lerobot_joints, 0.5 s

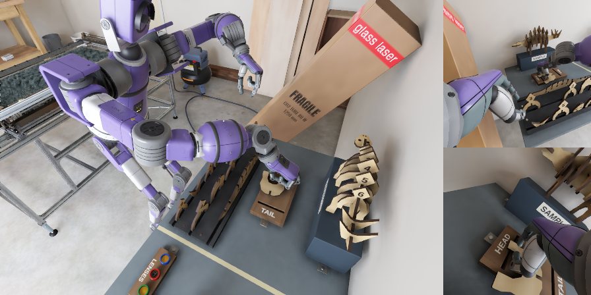R joints 114 11 -98 64 -122 56 -122, 677 14 0, 0 0 -100, 99 14 0, 5, tips 18 32 106, 18 60 107, 6 44 67, -10 40 59. L joints 141 87 -97 137 82 -60 66, 429 214 177, 3 -42 -90, -100 -6 -1, 15, tips 15 -26 124, 15 -68 126, 6 -44 74, -10 -40 66. Torso joints 392. Base. Camera 759 -493 640, -39 60 -70, 85 52 -2
{"right_j1.pos": 113.9, "right_j2.pos": 11.3, "right_j3.pos": -98.0, "right_j4.pos": 64.2, "right_j5.pos": -122.0, "right_j6.pos": 55.8, "right_j7.pos": -122.3, "right_grip.pos": 5, "right_thumb_x.pos": 17.7, "right_thumb_y.pos": 32.0, "right_thumb_z.pos": 106.3, "right_index_x.pos": 18.1, "right_index_y.pos": 60.4, "right_index_z.pos": 107.4, "right_middle_x.pos": 6.3, "right_middle_y.pos": 43.6, "right_middle_z.pos": 66.6, "right_ring_x.pos": -9.8, "right_ring_y.pos": 40.4, "right_ring_z.pos": 59.3, "left_j1.pos": 141.2, "left_j2.pos": 87.3, "left_j3.pos": -96.9, "left_j4.pos": 136.7, "left_j5.pos": 82.2, "left_j6.pos": -59.6, "left_j7.pos": 66.1, "left_grip.pos": 15, "left_thumb_x.pos": 15.1, "left_thumb_y.pos": -26.3, "left_thumb_z.pos": 124.1, "left_index_x.pos": 15.1, "left_index_y.pos": -68.4, "left_index_z.pos": 125.7, "left_middle_x.pos": 6.4, "left_middle_y.pos": -43.6, "left_middle_z.pos": 74.4, "left_ring_x.pos": -9.9, "left_ring_y.pos": -40.3, "left_ring_z.pos": 66.0, "t1.pos": 392.2, "forward.pos": 0.0, "left.pos": 0.0, "turn_left.pos": 0.0}

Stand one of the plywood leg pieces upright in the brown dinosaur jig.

{"right_j1.pos": 114.5, "right_j2.pos": 11.6, "right_j3.pos": -97.8, "right_j4.pos": 64.9, "right_j5.pos": -121.6, "right_j6.pos": 56.5, "right_j7.pos": -122.4, "right_grip.pos": 1, "right_thumb_x.pos": 17.8, "right_thumb_y.pos": 33.5, "right_thumb_z.pos": 105.0, "right_index_x.pos": 18.3, "right_index_y.pos": 56.6, "right_index_z.pos": 106.1, "right_middle_x.pos": 6.3, "right_middle_y.pos": 44.6, "right_middle_z.pos": 64.2, "right_ring_x.pos": -9.8, "right_ring_y.pos": 41.4, "right_ring_z.pos": 58.0, "left_j1.pos": 141.2, "left_j2.pos": 87.3, "left_j3.pos": -96.9, "left_j4.pos": 136.7, "left_j5.pos": 82.2, "left_j6.pos": -59.7, "left_j7.pos": 66.1, "left_grip.pos": 15, "left_thumb_x.pos": 15.0, "left_thumb_y.pos": -26.4, "left_thumb_z.pos": 124.1, "left_index_x.pos": 14.9, "left_index_y.pos": -68.6, "left_index_z.pos": 125.7, "left_middle_x.pos": 6.4, "left_middle_y.pos": -43.5, "left_middle_z.pos": 74.5, "left_ring_x.pos": -9.9, "left_ring_y.pos": -40.2, "left_ring_z.pos": 65.5, "t1.pos": 392.2, "forward.pos": -0.2, "left.pos": -0.2, "turn_left.pos": 0.0}
